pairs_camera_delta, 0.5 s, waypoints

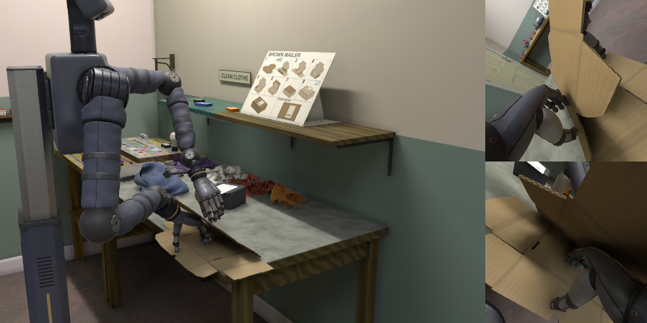R -170 268 1585, 8 95 29, 83 -22 52, 83, tips 15 -2 124, 21 96 125, 4 95 125, -12 97 122, -28 97 106. L -120 194 1708, 18 94 28, -43 -18 88, 47, tips 15 -16 124, 21 -78 126, 4 -78 125, -12 -78 122, -27 -80 109. Base. Camera 651, 0 -97 -24

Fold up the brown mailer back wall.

R: position x=+0 y=+15 z=+4 rotation rx=-1.3 ry=-0.9 rz=+1.8 grip=-15 thumb thumb_x=+0 thumb_y=+9 thumb_z=+1 index index_x=-1 index_y=-1 index_z=+1 middle middle_x=+2 middle_y=+10 middle_z=+2 little little_x=-1 little_y=+0 little_z=-1 | L: position x=+43 y=-6 z=+36 rotation rx=-21.4 ry=-3.8 rz=+1.4 grip=-1 thumb thumb_x=+0 thumb_y=+0 thumb_z=+0 index index_x=+1 index_y=+0 index_z=-1 middle middle_x=+0 middle_y=+2 middle_z=+1 ring ring_x=+0 ring_y=+0 ring_z=+0 little little_x=+0 little_y=-1 little_z=+0 | base forward=+0 left=+0 turn_left=+0.0
